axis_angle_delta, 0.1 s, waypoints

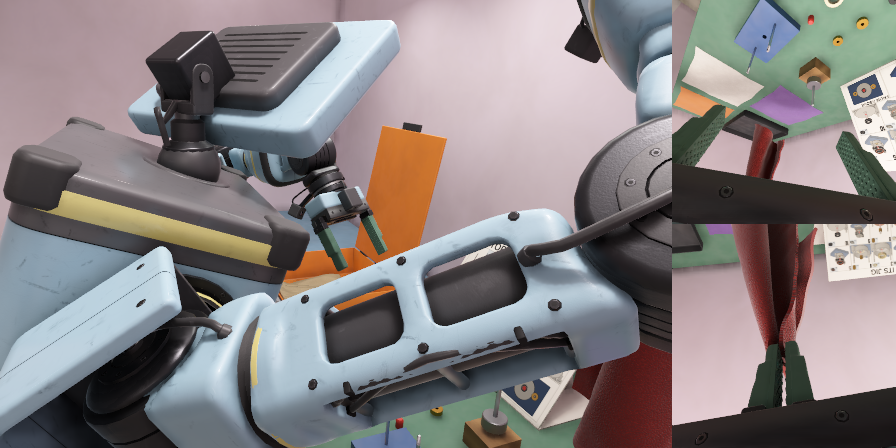R 546 -233 644, 66 11 -75, -17 99 0, 5. L 380 147 357, 29 -54 -79, 88 47 0, 108. Base. Camera 31 -568 642, 37 89 -28, 93 -37 5

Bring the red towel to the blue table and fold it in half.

right position: -0.1 0.0 0.1; rotation: -0.23 0.94 -0.26 0.8; gripper: 0.0
left position: -0.1 0.0 0.0; gripper: 10.7
base: 0.0 -0.1 0.0
